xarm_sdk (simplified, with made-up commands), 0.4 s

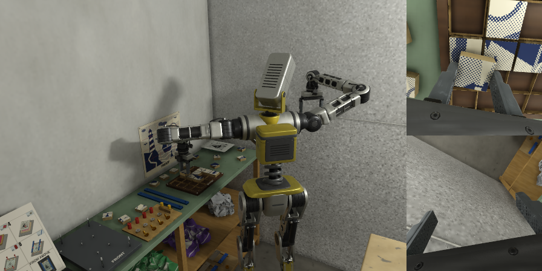R 313 -344 369, 0 0 -100, 0 100 0, 110. L 312 435 61, 0 -1 -100, -76 -65 0, 45. Base. Camera -1419 471 920, 93 -9 -35, -11 -99 -6
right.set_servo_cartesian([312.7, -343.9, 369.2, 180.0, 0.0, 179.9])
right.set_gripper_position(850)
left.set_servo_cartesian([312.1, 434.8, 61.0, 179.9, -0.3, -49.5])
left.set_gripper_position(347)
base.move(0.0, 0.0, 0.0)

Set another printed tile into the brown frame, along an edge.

right.set_servo_cartesian([312.9, -343.9, 369.2, 180.0, 0.0, 179.9])
left.set_servo_cartesian([294.1, 464.2, 60.6, 180.0, -0.2, -40.0])
left.set_gripper_position(270)
